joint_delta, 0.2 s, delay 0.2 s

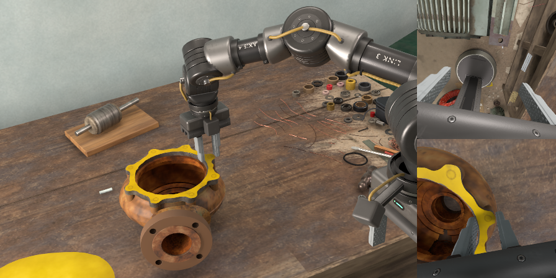R joints -60 122 20 48 -65 40 165, 446 -750 179, 0 0 -100, -100 -7 0, 31. L joints 154 -12 -133 89 -25 63 -156, 455 -39 432, 0 0 -100, 0 -100 0, 110. Torso joints 758. Camera 849 367 976, -29 -79 -54, -92 39 -9

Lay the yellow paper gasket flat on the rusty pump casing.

R497502499496501504499511
